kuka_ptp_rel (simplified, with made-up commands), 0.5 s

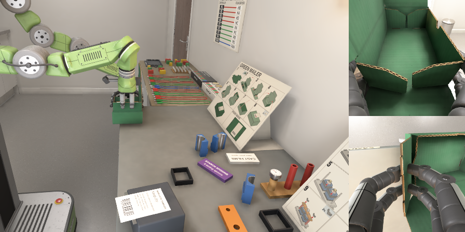R joints -2 -4 78 32 66 -131 -35, 545 -103 959, 0 29 -96, -1 96 29, 0, tips 18 -6 147, 18 6 145, -18 6 145, -18 -6 146. L joints 18 28 31 5 108 -123 10, 550 111 883, -3 -95 -30, -100 3 -2, 126, tips 18 74 142, 18 -71 146, -18 -72 147, -18 82 140. Torso joints 745. Base. Camera 539 -1066 1353, 20 89 -41, 98 -18 7

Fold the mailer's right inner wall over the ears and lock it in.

R: PTP_REL {A1 -2.15, A2 0.53, A3 0.11, A4 -0.32, A5 -1.84, A6 -0.03, A7 1.65}
R: SET_index({index_x 0.0, index_y 2.5, index_z 3.0})
R: SET_middle({middle_x 0.0, middle_y 1.7, middle_z 3.4})
L: GRIP(117.2)
L: SET_index({index_x 0.0, index_y 3.4, index_z 1.5})
